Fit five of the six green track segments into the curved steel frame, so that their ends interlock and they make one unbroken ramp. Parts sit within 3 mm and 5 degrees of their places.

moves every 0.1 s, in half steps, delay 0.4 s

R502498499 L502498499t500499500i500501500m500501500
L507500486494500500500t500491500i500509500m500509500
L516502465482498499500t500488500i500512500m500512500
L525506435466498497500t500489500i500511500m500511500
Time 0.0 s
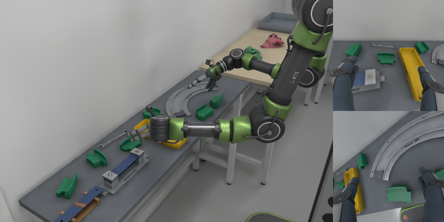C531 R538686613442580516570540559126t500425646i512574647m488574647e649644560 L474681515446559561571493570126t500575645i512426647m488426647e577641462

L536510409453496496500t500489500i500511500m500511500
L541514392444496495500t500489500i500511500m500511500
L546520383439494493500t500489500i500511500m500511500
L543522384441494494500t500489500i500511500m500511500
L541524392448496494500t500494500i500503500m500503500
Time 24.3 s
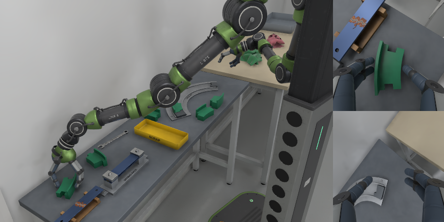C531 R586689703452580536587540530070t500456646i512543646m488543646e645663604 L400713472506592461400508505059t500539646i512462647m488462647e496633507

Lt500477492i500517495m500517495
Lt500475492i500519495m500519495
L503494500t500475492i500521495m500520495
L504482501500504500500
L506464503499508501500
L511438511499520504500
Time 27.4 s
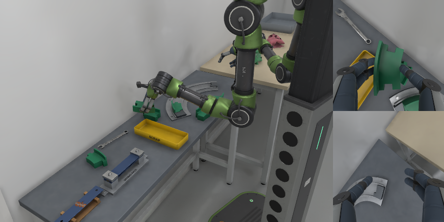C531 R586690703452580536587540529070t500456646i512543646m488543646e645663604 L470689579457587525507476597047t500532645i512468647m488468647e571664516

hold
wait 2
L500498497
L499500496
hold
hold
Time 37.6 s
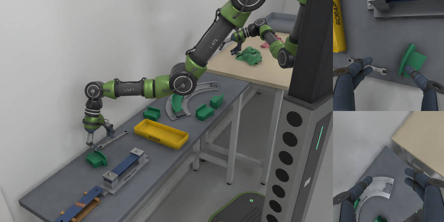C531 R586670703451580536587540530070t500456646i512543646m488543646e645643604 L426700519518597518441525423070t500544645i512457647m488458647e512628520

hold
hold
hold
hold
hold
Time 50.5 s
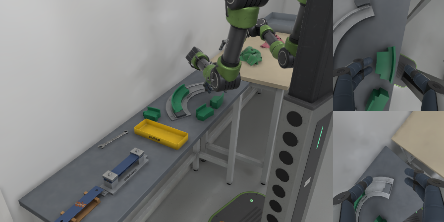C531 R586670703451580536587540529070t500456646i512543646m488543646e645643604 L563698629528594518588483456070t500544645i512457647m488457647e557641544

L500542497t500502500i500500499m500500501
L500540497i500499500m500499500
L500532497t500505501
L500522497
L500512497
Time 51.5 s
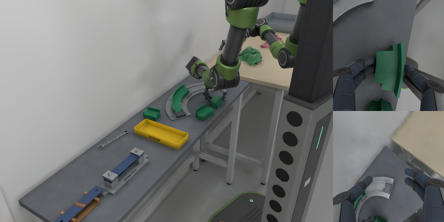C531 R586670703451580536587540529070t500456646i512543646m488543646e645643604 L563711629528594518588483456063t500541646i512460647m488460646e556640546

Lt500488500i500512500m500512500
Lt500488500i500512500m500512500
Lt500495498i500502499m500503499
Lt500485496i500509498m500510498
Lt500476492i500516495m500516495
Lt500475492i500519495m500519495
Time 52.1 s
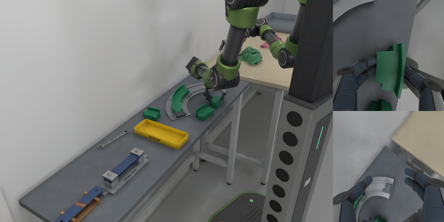C531 R586670703451580536587540529070t500456646i512543646m488543646e645643604 L563711629528594518588483456050t500535646i512468647m488467647e556640546

L501496499501500499500t500475492i500520495m500521495
L501482499503500500500t500476493
L500464497507502502500
L500436500520508503500
L497420503535518502500
L494426511558536496500
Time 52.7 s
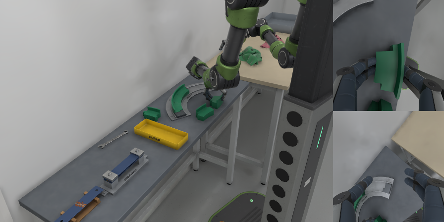C531 R586670703451580536587540529070t500456646i512543646m488543646e645643604 L563711629528594518588483456048t500532645i512467647m488466647e556640546

L490448515571552492500
L487470524575568494500
L485484531574576501500
L487492538569586511500
L488496542562590521500
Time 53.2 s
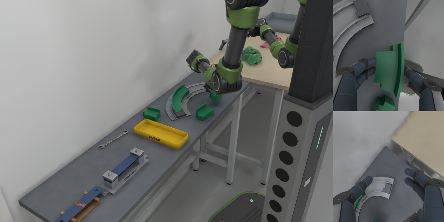C531 R586670703451580536587540530070t500456646i512543646m488543646e645643604 L563698630530589534583493444048t500532645i512467647m488466647e558642539

L490494547548594532500
L491494548533596543500
L489494549518596553500
L492496549505596559500
L492496549495594564500
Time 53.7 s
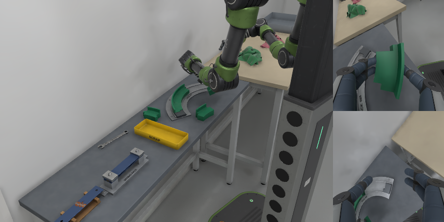C531 R586670703452580536587540529070t500456646i512543646m488543646e645643604 L560694638555566551538534414048t500532645i512467647m488466647e554640545

L494494548489592566500
L495494547488592568500
L497496545488594565500
L497498545491596559500
L497500545494600554500
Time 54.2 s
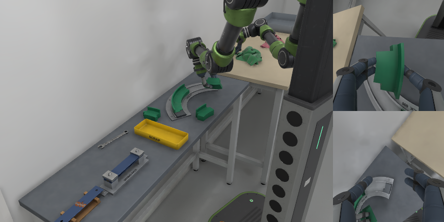C531 R586670703452580536587540529070t500456646i512543646m488543646e645643604 L558695649554582518458544421048t500532645i512467647m488466647e554629568

L497500545495602547500
L495502544495606541500
L494504545497608534500
L492508544495610527500
L491512545497612520500
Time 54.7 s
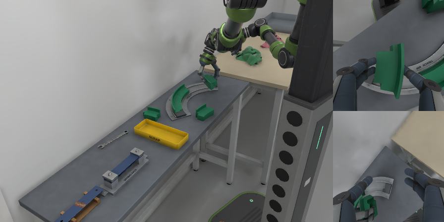C531 R586670703451580536587540529070t500456646i512543646m488543646e645643604 L556695659510598486404506472048t500532645i512467647m488466647e566613589

L490516544496612516500
L490524541496606510500
L490528538496594507500
L491530528497572503500
L493526521499550501500
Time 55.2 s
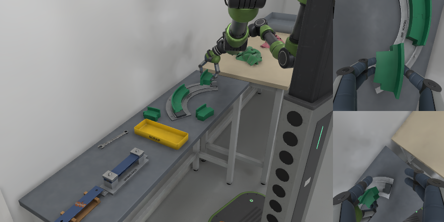C531 R586670703451580536587540529070t500456646i512543646m488543646e645643604 L553696670474596489416483551048t500532645i512467647m488466647e573616586

L496518510500528500500
L499508501501512499500
L500500497
hold
hold
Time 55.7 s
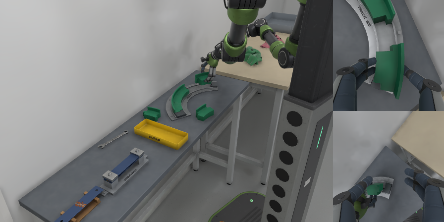C531 R586670703451580536587540529070t500456646i512543646m488543646e645643604 L551702678466594505466483592048t500532645i512467647m488466647e569623578

hold
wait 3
L500502497499498499500
L497506497497498497500
L497516500497498497500
L499522499
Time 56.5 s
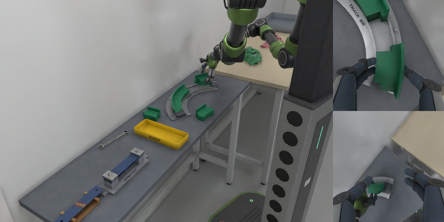C531 R586670703451580536587540529070t500456646i512543646m488543646e645643604 L551703679467594507471482594048t500532645i512467647m488466647e569624577

L503522497499502499500
L506514497
L504508499
L503504497
hold
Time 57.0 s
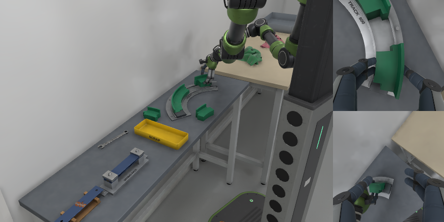C531 R586670703451580536587540529070t500456646i512543646m488543646e645643604 L550706679468595505469484594048t500532645i512467647m488466647e569621581

hold
L501498496
hold
hold
L501500496t500488498i500511498m500511498
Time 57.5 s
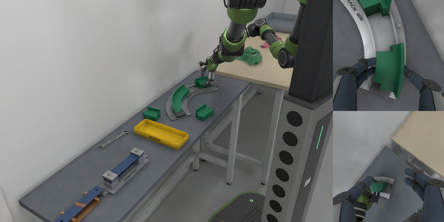C531 R586670703451580536587540530070t500456646i512543646m488543646e645643604 L551709679468595505470485594048t500532645i512467647m488466647e569619583

Lt500499500i500501500m500501500
L501498496t500501500i500499500m500499500
L501496496t500502500i500497500m500497500
L500486497501500499500t500503500i500496500m500496500
L499472493503498497500t500508500i500492500m500492500
L496452479504494490500t500509500m500494500
L493438459507488485500
L490442421512484478500t500503500
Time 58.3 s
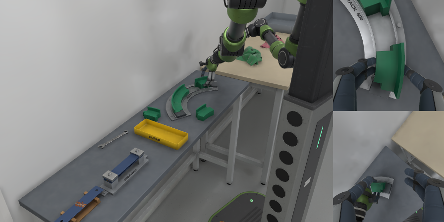C531 R586670703451580536587540529070t500456646i512543646m488543646e645643604 L551709679468595505470485594053t500535645i512465647m488464647e569619583

L487458384513482473500
L483480351514482472500i500499500
L481490337514482472500
L479500330516482473500
L481504329516480473500
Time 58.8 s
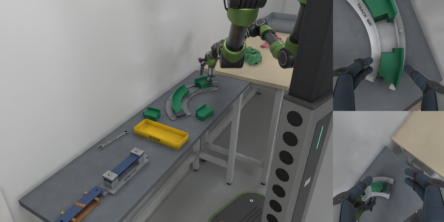C531 R586670703451580536587540529070t500456646i512543646m488543646e645643604 L551699674476597508463483592069t500544645i512458647m488458647e567630569

L481506329517480472500
L482508330519480473500
L484508337520480475500
L485506350517482478500
L487504373516484482500
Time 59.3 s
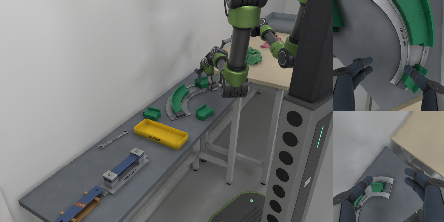C531 R586670703451580536587540530070t500456646i512543646m488543646e645643604 L547697640495598518448482583069t500544645i512457647m488457647e564644529

L490504398511488486500
L494504433509492492500
hold
L500500489
hold
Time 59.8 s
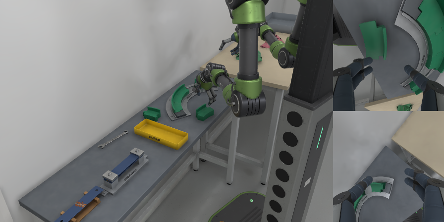C531 R586670703451580536587540530070t500456646i512543646m488543646e645643604 L544698606510594532433482572069t500544645i512457647m488457647e571640492

hold
hold
hold
hold
hold
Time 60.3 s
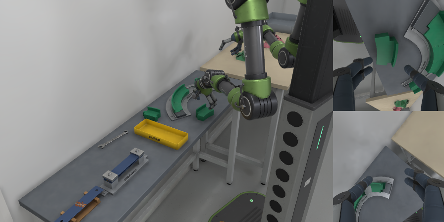C531 R586670703451580536587540529070t500456646i512543646m488543646e645643604 L543699598512593536430482569069t500544645i512457647m488457647e575637485

L500500500
hold
L501500499
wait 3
L501518499t500499500i500501500m500501500
L500536497t500494500i500504500m500504500
L500552497t500497500i500503500m500503500
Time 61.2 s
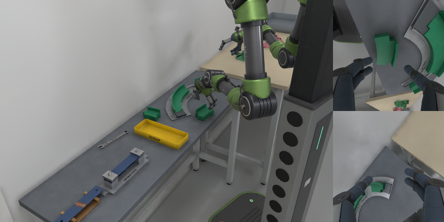C531 R586670703452580536587540529070t500456646i512543646m488543646e645643604 L543699598512593536430482569069t500544645i512457647m488457647e575637485

L500554497t500494500i500505500m500505500
L501546499t500501500i500501500m500501500
L501534499t500501500
L501520499m500499500
hold
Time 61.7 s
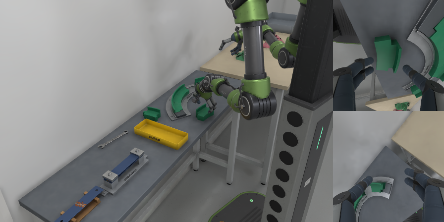C531 R586670703452580536587540529070t500456646i512543646m488543646e645643604 L543705598512593536430482569063t500540645i512460647m488460647e575638486

hold
hold
Lt500496500i500504500m500504500
Lt500488500i500512500m500512500
Lt500488500i500512500m500512500
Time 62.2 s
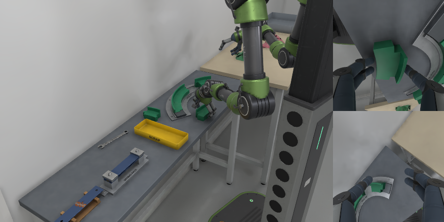C531 R586670703451580536587540529070t500456646i512543646m488543646e645643604 L543711598512593536430482569062t500541645i512461647m488461647e574638487

Lt500496501i500512500m500512500
Lt500495499i500504499m500503499
Lt500484496i500510497m500508497
L500500497t500474492i500515495m500514495
Lt500474492i500519495m500517495
L500496497i500521495m500519496
L501484499m500520495
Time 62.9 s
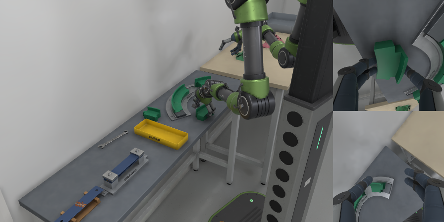C531 R586670703451580536587540529070t500456646i512543646m488543646e645643604 L543711598512593536430482569051t500537646i512468648m488469647e574638487

L501466501
L498438516501502499500
L495420535500506497500
L488426573499508499500
L482446610500508500500
